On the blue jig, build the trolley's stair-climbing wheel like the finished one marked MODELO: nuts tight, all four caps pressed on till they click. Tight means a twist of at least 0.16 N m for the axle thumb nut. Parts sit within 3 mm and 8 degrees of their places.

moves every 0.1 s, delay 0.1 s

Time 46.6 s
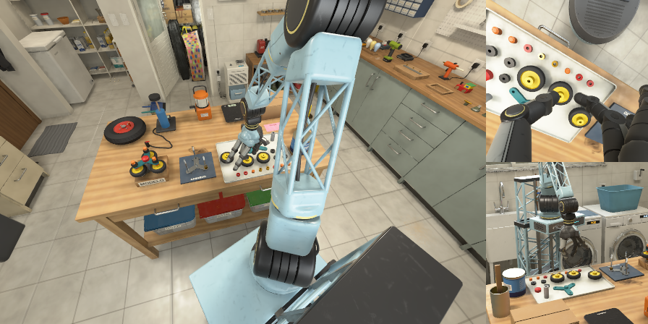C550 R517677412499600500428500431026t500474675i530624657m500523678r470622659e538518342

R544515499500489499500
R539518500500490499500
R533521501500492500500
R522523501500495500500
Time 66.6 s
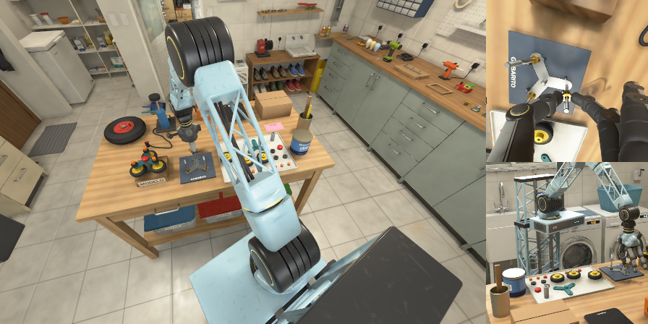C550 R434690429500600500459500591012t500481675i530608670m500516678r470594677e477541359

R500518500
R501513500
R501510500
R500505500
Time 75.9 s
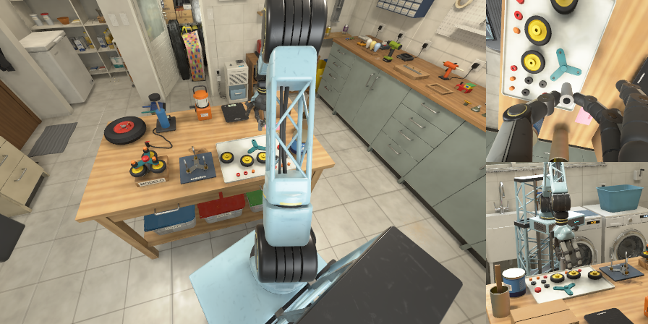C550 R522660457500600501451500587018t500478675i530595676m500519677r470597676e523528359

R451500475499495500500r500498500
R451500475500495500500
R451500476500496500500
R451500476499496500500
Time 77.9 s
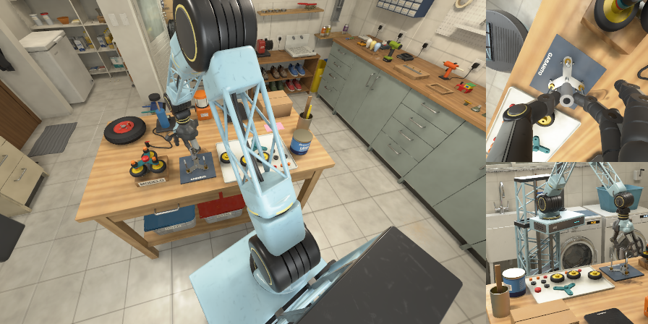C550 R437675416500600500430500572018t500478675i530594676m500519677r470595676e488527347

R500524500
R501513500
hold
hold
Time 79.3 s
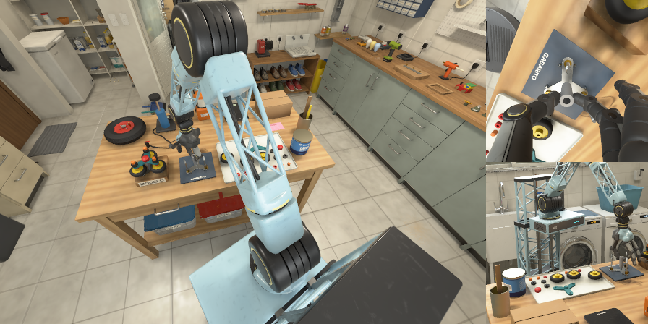C550 R437685416500600500430500572018t500478675i530594676m500519677r470595676e485532352

R500510499
R500509500
R500506500
hold
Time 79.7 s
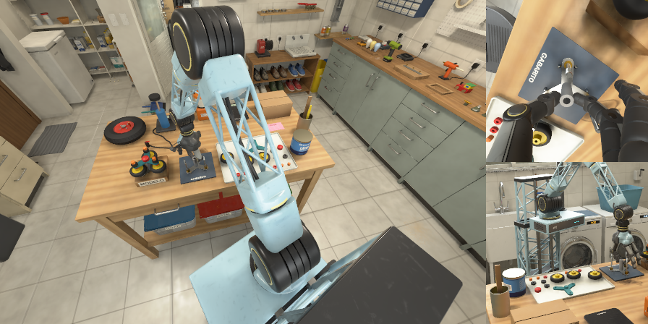C550 R437689416500600500430500572018t500478675i530594676m500519677r470595676e484533354

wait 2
Rt500505498m500492497
Rt500501500m500499500
Rt500499500m500501500
Rt500499500
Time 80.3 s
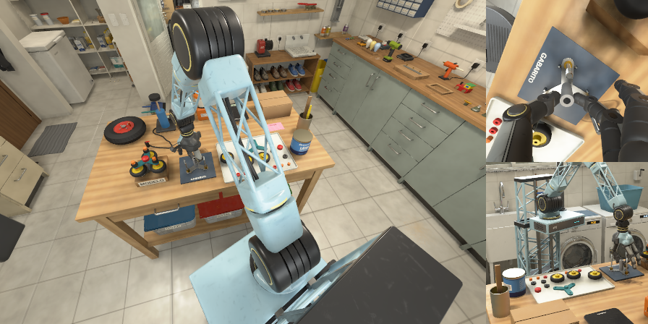C550 R437689416499600500430500572021t500477676i530594676m500521678r470595676e484533354

Rt500499500m500500499
Rt500499500i500502499m500501500r500502499
Rt500495500i500506498m500505500r500505498
Rt500490500i500517491m500510500r500517491
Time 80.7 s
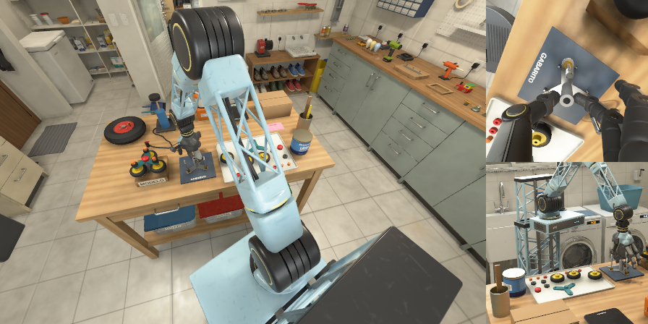C550 R437689416499600500430500572025t500475676i530596675m500523677r470597675e484533354

Rt500488500i500520489m500512500r500520488
Rt500488500i500519488m500512500r500518488
Rt500488500i500513490m500512500r500513490
Rt500488500i500508493m500511500r500508493
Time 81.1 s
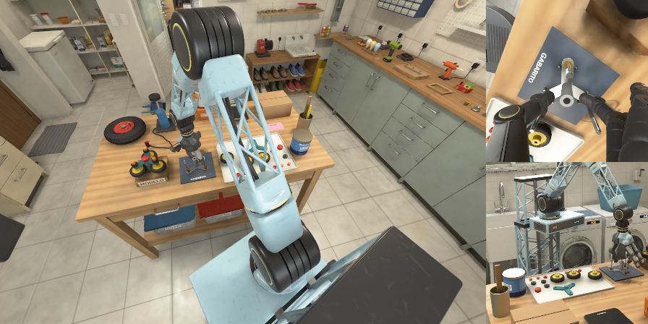C550 R437689416499600500430500572052t500461676i530619662m500537678r470619662e484533354

Rt500488500i500505495m500512500r500505496
Rt500487500i500504497m500512500r500503498
Rt500487500m500512500r500502499
Rt500490500m500509500
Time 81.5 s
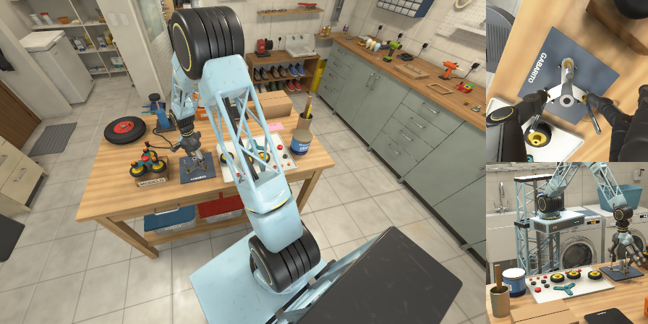C550 R437689416499600500430500572081t500447676i530625656m500551678r470625657e484533354

hold
hold
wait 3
R500499500
R500493500
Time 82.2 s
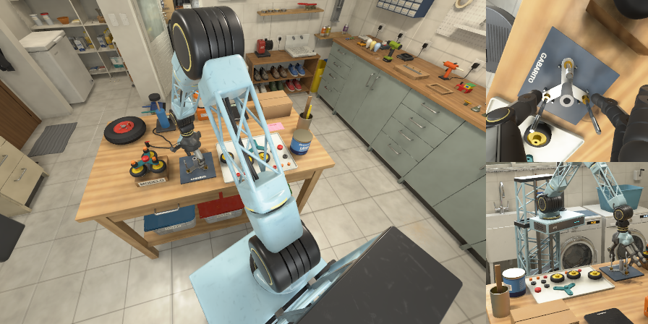C550 R437689415500600500430500572091t500441676i530625657m500556678r470625657e484533354

R500482500
R501469500
R501457500
R511458504500502499500
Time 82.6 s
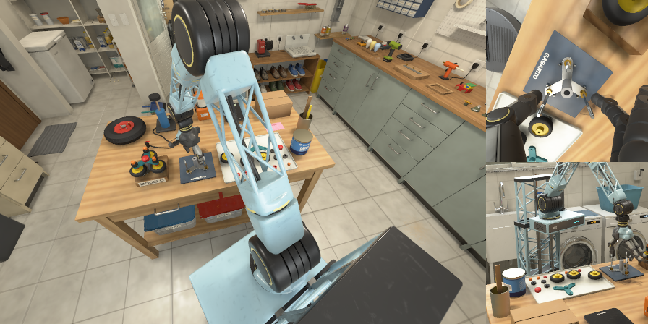C550 R437676416499600500430499572091t500441676i530625657m500556678r470625657e488528348

R530470510500505499500
R545484515499508500500
R551493517499509500500
R551500517500509500500
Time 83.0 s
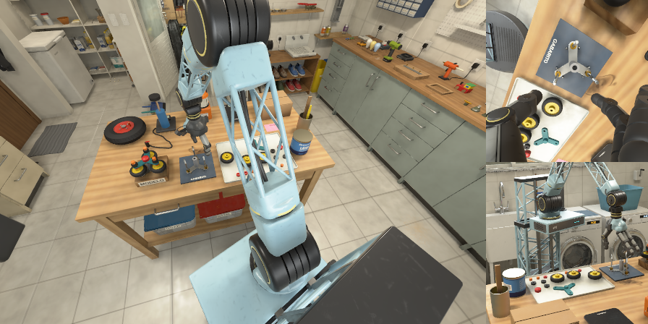C550 R454667421500600500438500579091t500441676i530625657m500556678r470625657e496523344

R549505516500509500500
R545513514500508500500
R538521513500507499500
R529529510500505499500
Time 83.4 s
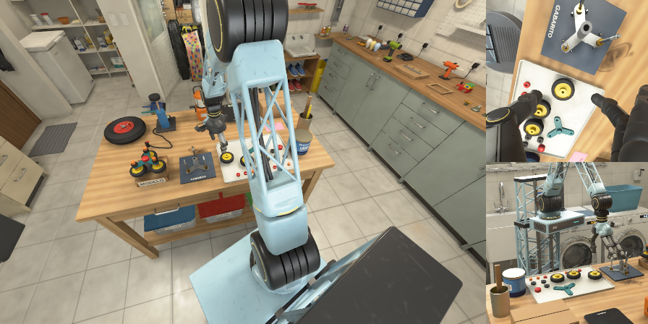C550 R473673427500600500448500585091t500441676i530625657m500556678r470625657e503524349

R519534506500503500500
R511534503500502500500
R504528501
R501519500
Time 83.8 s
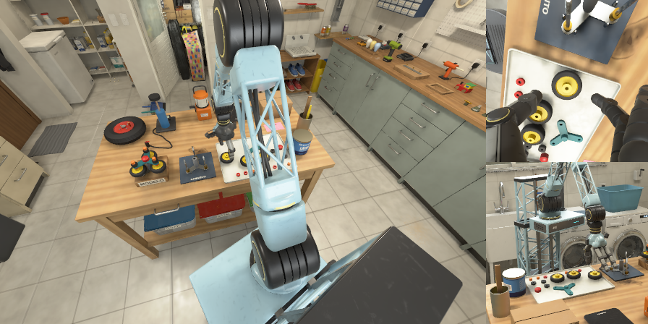C550 R479687429500600500451500587091t500441676i530625657m500556678r470625657e503530357

hold
R500501500
hold
hold
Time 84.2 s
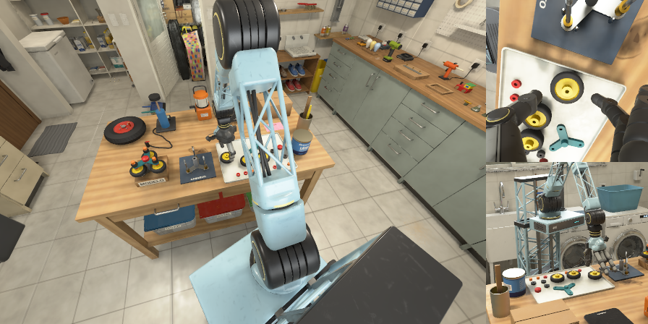C550 R479689429500600500451500587091t500441676i530625657m500556678r470625657e502531358

hold
hold
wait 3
R500508500
R500516500
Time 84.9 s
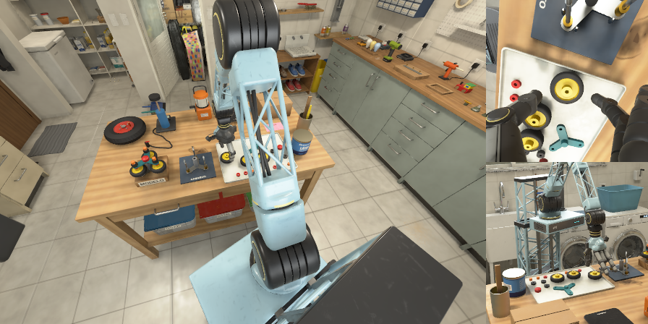C550 R479690429500600500451500587091t500441676i530625657m500556678r470625657e502531359

R500520500
R500518500
R500514499
R500511499
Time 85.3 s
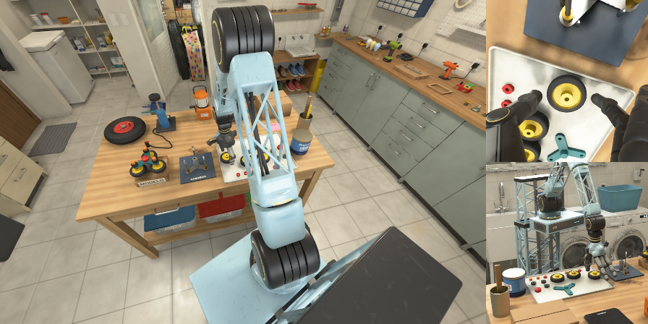C550 R479698429500600500451500587091t500441676i530625657m500556678r470625657e500535364

R500506500
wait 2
Rt500502500m500498500
Rt500505500m500494500
hold
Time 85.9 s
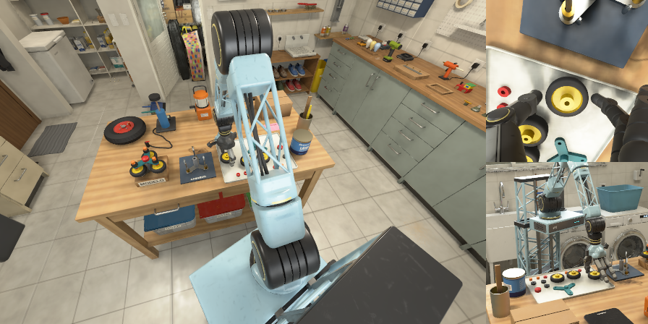C550 R479699429500600500451500587088t500443676i530625657m500554678r470625657e500536364

Rt500505500m500495500
Rt500504500m500495500
Rt500504500m500495500
Rt500505500m500495500
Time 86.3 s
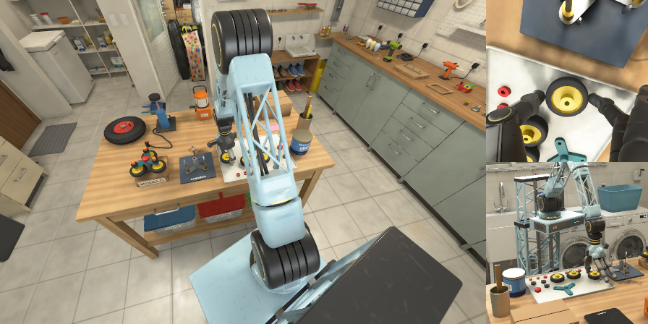C550 R479699429500600500451500587077t500448676i530625657m500548678r470625657e500536364

Rt500505500m500495500
Rt500502500m500497500
Rt500507499i500497502m500488499r500497502
Rt500513499i500493506m500479497r500493506
Rt500515498i500493506m500477496r500493506
Rt500517498i500492506m500476496r500492506
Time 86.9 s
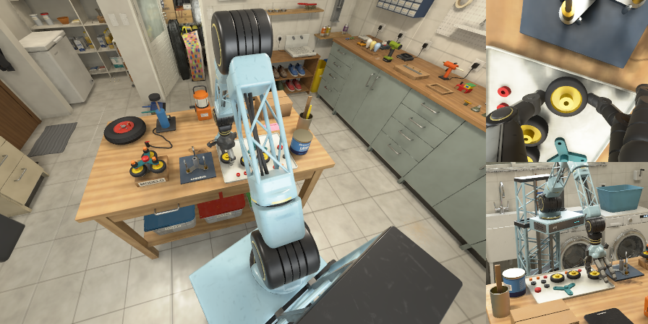C550 R479699429500600500451500587072t500450676i530619662m500545678r470619662e500536364

R500497500i500492506r500492506
R500493500i500492506r500492506
R500486500i500492505m500476495r500492505
R499478500i500492505r500492505
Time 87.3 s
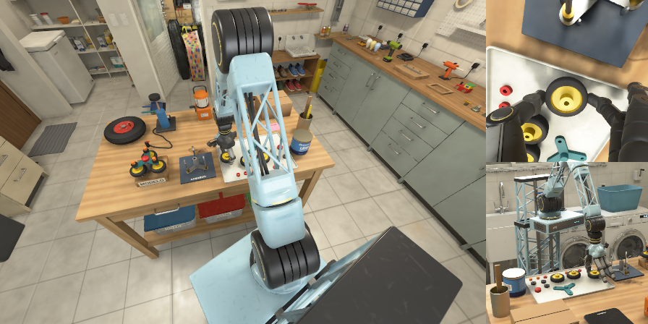C550 R479696429500600500451500587071t500451676i530610669m500545678r470610669e501535363

R497465498
R493455496i500493504r500493504
R484452493
R476455489
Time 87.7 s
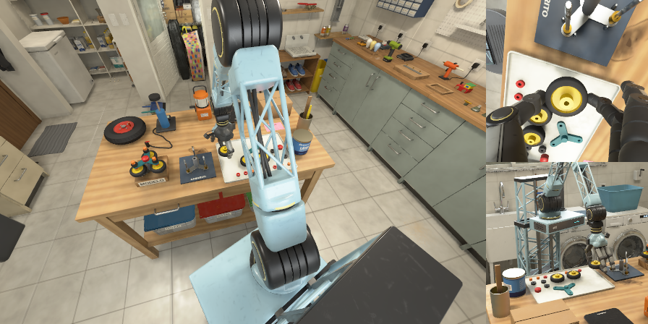C550 R475679427500600500451499587071t500451676i530601674m500545678r470601674e502526352

R466465485
R458475481i500498501r500498501
R453487479
R452495478
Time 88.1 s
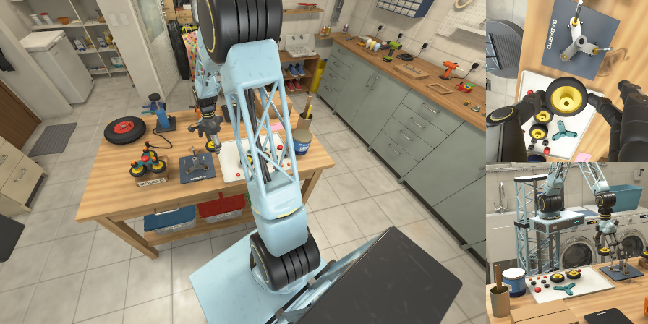C550 R458667420500600500451500587071t500451676i530599675m500545678r470599675e497521342

R452499478
R453500479
R455501480
R459502482
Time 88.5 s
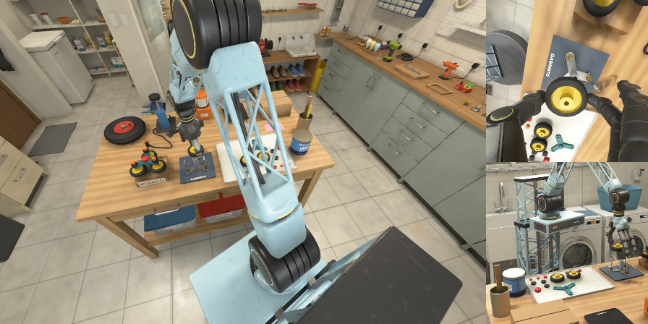C550 R438667411500600500451500587071t500451676i530599675m500545678r470599675e488522339

R468502485
R477501489
R488500495
R496500499
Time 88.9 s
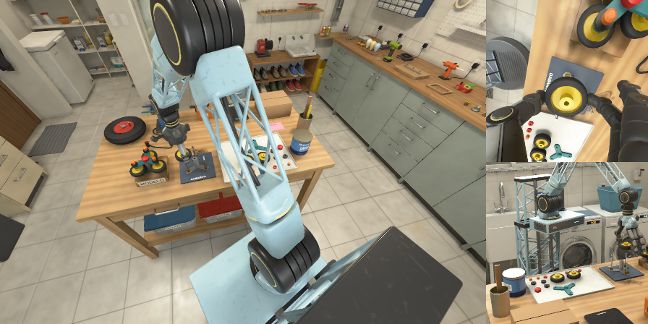C550 R427668406500600500451500587071t500451676i530599675m500545678r470599675e483524338

R500500500
hold
hold
hold
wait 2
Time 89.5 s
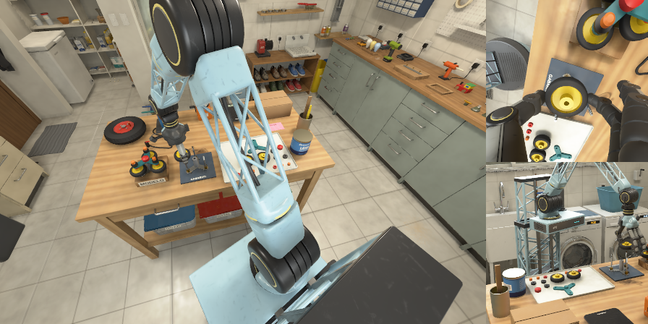C550 R427668406500600500451500587071t500451676i530599675m500545678r470599675e483524338

hold
R500505500
R500511501
R500513501
R501512500
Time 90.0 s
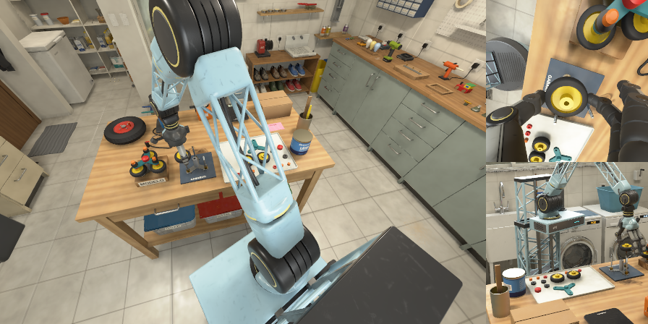C550 R427672406500600500451500587071t500451676i530599675m500545678r470599675e482525340

R501513500
R500518500
R500527500
R500532500
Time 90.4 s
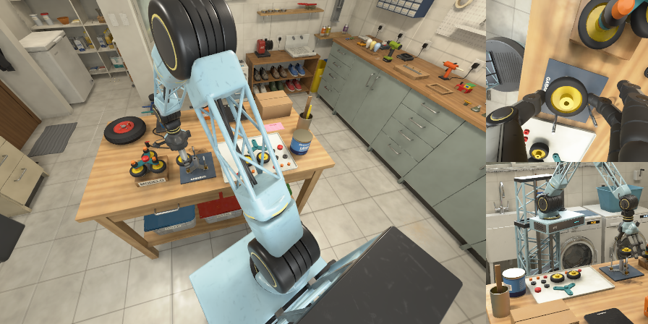C550 R427680406500600500451500587071t500451676i530599675m500545678r470599675e479529343

R500529500
R500523500
R500517500
R500511500
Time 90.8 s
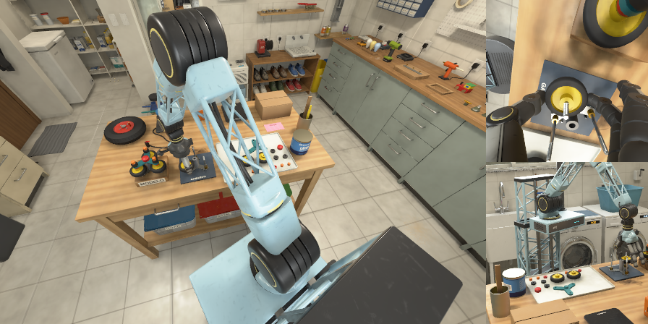C550 R427691406500600500451500587071t500451676i530599675m500545678r470599675e475534348

R501506500
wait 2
R500500500
Rt500512499i500499500m500482497r500499500
Rt500504500m500494500
Rt500499500i500501500m500501500r500501500
Ri500501500r500501500
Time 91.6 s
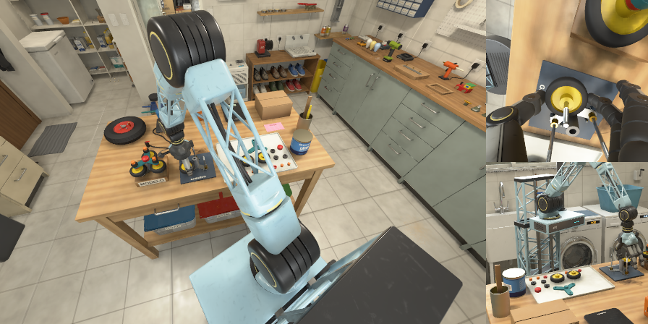C550 R427693406500600500451500587076t500448676i530599675m500548678r470599675e475534349

Rt500499500
Rt500499500m500501500
Rt500497500m500502500
Rt500493500i500508495m500508500r500508495
Rt500491500i500514491m500509500r500514491
Rt500494500i500519487r500519487
Ri500516489r500516489
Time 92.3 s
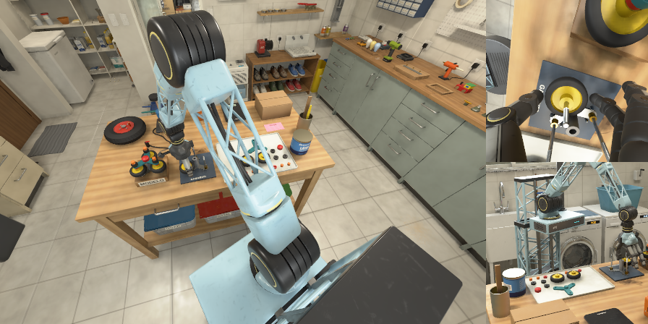C550 R427693406500600500451500587091t500441676i530611667m500556678r470611667e475535349

Ri500512491r500512491
Ri500507494
Rr500503497
R500498500i500503497
R500488500i500504496r500503497
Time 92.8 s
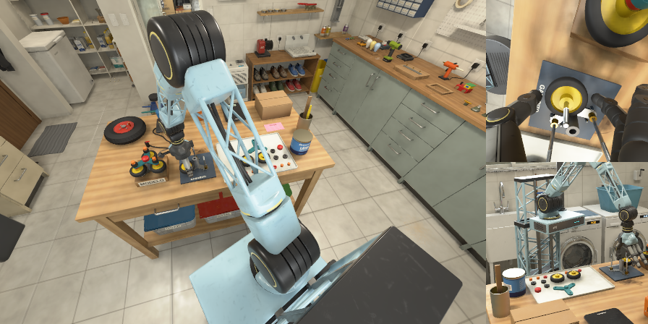C550 R427693406500600500451500587093t500441676i530621660m500557678r470622660e475534349

R500476500r500504496
R501463500i500505496
R503456500500501500500r500505496
R514460503500504500500i500503497r500503497
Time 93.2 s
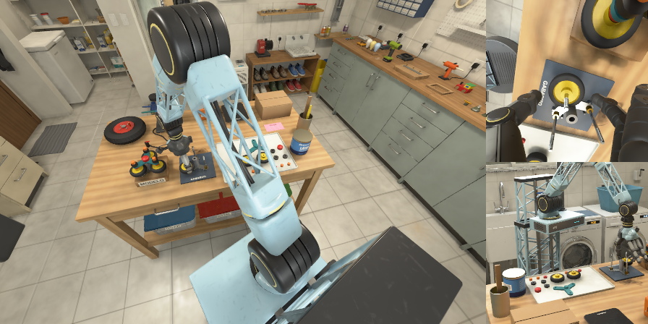C550 R427681406500600500451500587093t500441676i530623658m500557678r470621660e480527342

R527470506500507499500r500503497
R540485509499509499500r500501499
R548496511499511500500
R551502512500512500500
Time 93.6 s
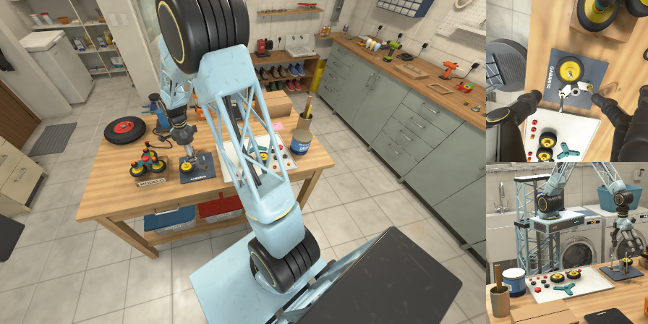C550 R441670409500600500461500592093t500441676i530625657m500557678r470625657e489521338

R552505512500512500500
R551506511500512500500
R551506512500513500500
R551506511500513499500
